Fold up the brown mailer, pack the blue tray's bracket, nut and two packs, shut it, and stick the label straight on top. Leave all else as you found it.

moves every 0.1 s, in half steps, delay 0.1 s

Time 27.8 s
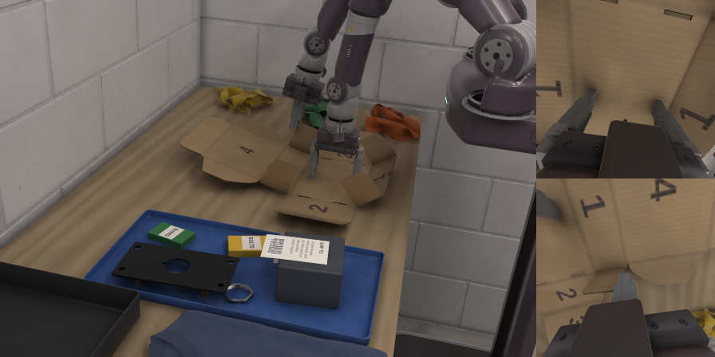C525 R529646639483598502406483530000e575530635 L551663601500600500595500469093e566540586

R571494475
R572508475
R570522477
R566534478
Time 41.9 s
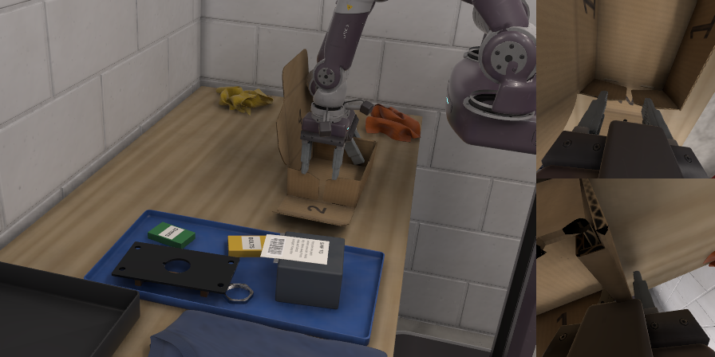C525 R572660626553585504530476592026e567548625 L539646573498600501595502469058e560524562

hold
hold
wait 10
R511520499497502487510 L512486476498482493509
R510522501497502487506 L518456455496464493495
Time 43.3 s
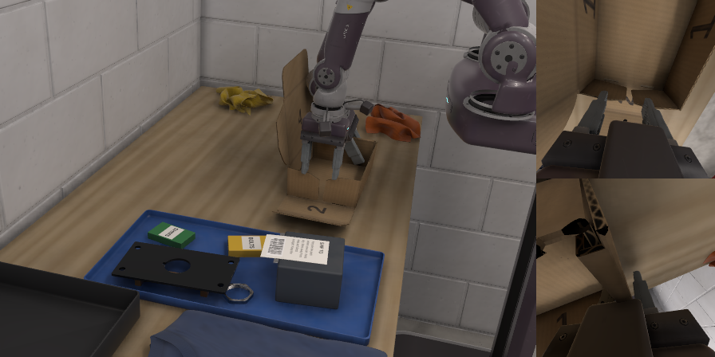C525 R572660626553585504530476592026e567548625 L539646573498600501595502469058e560524562

L510452437494440492500
R513518499 L501468426492420490479
R513514499494502482500 L496484418490410489500
R513510499 L493490416490410489482
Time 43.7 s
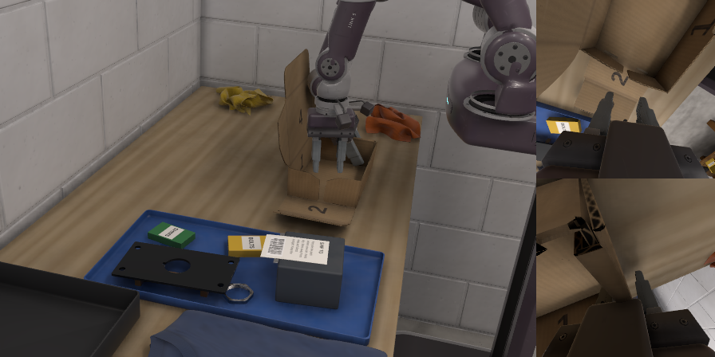C525 R572661626552585505531476592032e567548625 L541638561505600498600496508038e562517554

R513510499 L491504409490410489500
L490522402488408489479
L491538399489408487500
L492552405491414487500
